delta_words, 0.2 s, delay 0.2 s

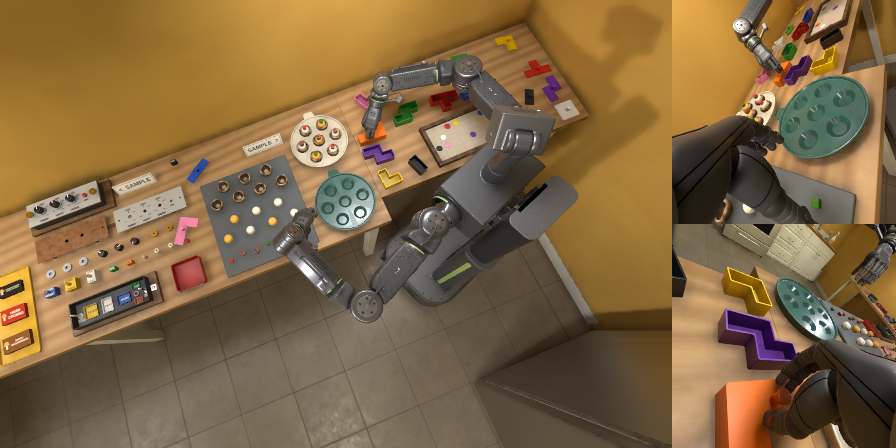R 87 1308 767, 1 100 -1, -40 0 -92, 29, tips 12 19 104, 18 61 105, 3 60 105, -7 27 56, -16 28 53. L -149 1203 342, 0 100 0, -31 0 -95, 81, tips 13 10 103, 18 -89 104, 3 -90 105, -11 -90 102, -24 -88 86. Base. Camera 2175, -5 96 28, 100 5 0

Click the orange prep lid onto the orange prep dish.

R up 1 away 1 cw 1 open 1t501499499i500499500m500500500r500500500l501500500 L right 0 B500500500
